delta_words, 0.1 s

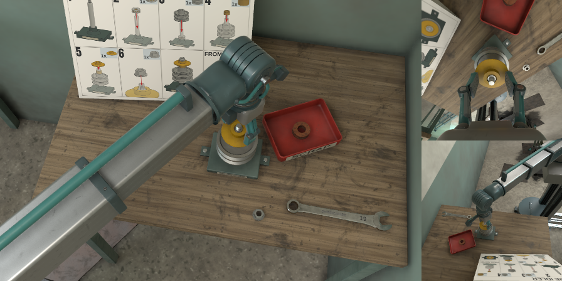R 60 854 428, 0 100 0, 65 0 -76, 54. Base. Camera 1008, 0 91 42, 100 0 0

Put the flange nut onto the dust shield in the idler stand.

R up 4 B500500500
